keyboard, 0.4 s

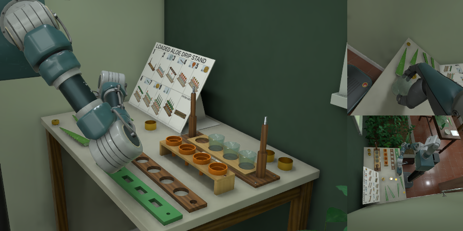R -251 532 1245, 0 100 -1, -55 1 84, 46, tips 15 15 124, 24 77 126, 6 76 125, -10 40 61, -21 40 54. Base. Camera 595, 0 35 94, 100 -1 0

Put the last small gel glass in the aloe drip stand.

> d57 r60 w10 e10 x15 ring 0 1 -1 little -1 0 -2
